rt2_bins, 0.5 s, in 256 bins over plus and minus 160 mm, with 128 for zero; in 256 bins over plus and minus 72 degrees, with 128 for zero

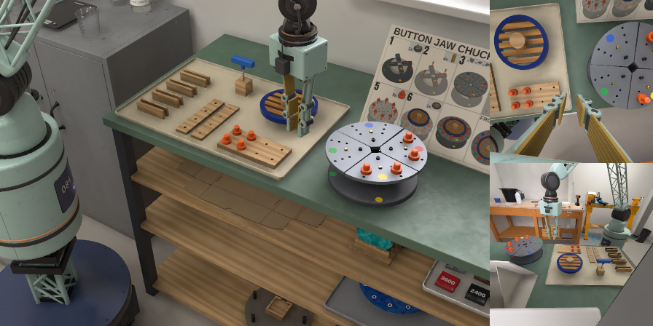R 804 -37 141, 2 -1 -100, 70 -72 2, 26. Base. Camera 779 -1314 1025, -7 78 -62, 100 6 -4

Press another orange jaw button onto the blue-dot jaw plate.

0 57 186 109 128 128 128 217 128 128 128
